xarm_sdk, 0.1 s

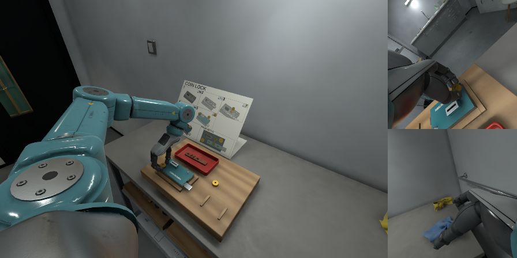R 425 -269 226, 36 77 -53, 92 -38 6, 96, tips 15 -12 123, 21 106 124, 4 106 125. L 300 530 88, 0 0 -100, 98 20 0, 19, tips 16 -30 124, 25 -64 126, 6 -64 125. Base. Head 55 34. Camera 124 72 571, 48 68 -55, 82 -58 0
right.set_servo_cartesian([424.9, -269.4, 226.4, 173.1, -57.9, 73.3])
right.set_gripper_position(850)
right.move_thumb(15.0, -12.0, 123.1)
right.move_index(21.2, 105.6, 124.3)
right.move_middle(4.0, 106.3, 125.3)
left.set_servo_cartesian([300.1, 529.8, 87.8, 179.9, 0.0, 101.7])
left.set_gripper_position(171)
left.move_thumb(15.9, -29.5, 124.2)
left.move_index(25.0, -63.7, 125.7)
left.move_middle(6.4, -63.9, 124.8)
base.move(0.0, 0.0, 0.0)
head.move(54.6, 33.7)

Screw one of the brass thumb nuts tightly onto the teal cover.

right.set_servo_cartesian([425.0, -269.3, 226.4, 173.1, -57.9, 73.3])
left.set_servo_cartesian([300.2, 529.8, 88.6, 179.9, 0.0, 116.2])
left.set_gripper_position(197)
left.move_thumb(15.9, -27.5, 124.2)
left.move_index(25.0, -65.7, 125.7)
left.move_middle(6.4, -65.5, 124.6)
head.move(54.5, 33.7)
